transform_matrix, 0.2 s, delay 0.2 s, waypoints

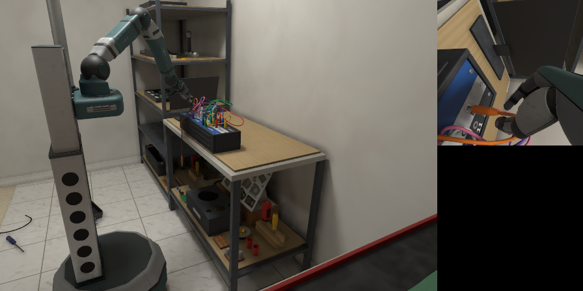R 608 321 965, 64 -17 -75, 31 95 5, 7, tips 15 31 124, 15 63 125, 7 44 72. Base. Camera -4 -1337 1339, 40 85 -35, 90 -43 0
matrix: -0.704 0.313 0.638 0.608 0.269 0.948 -0.169 0.321 -0.658 0.052 -0.751 0.965; gripper: 0.007; thumb: 0.015 0.031 0.124; index: 0.015 0.063 0.125; middle: 0.007 0.044 0.072
base: 0.000 0.000 0.000

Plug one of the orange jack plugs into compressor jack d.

matrix: -0.703 0.313 0.638 0.608 0.268 0.948 -0.169 0.321 -0.658 0.052 -0.751 0.964; gripper: 0.000; thumb: 0.015 0.037 0.124; index: 0.016 0.056 0.125; middle: 0.006 0.044 0.075
